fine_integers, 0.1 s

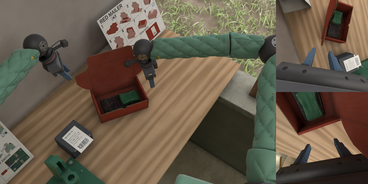R 770 -199 127, -2 -17 -99, 99 -14 1, 73. L 867 154 226, -5 -38 -92, -100 4 4, 40. Base. Camera 41 175 1149, 54 -23 -81, -40 -92 0
76969,-19910,12665,22835,19748,-1867,7320,86698,15403,22636,19616,-20165,3473,4008,0,0,0

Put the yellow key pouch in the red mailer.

77465,-25969,12680,23743,19298,-1222,7320,86700,15390,22613,19606,-20150,3479,4008,6,5,3
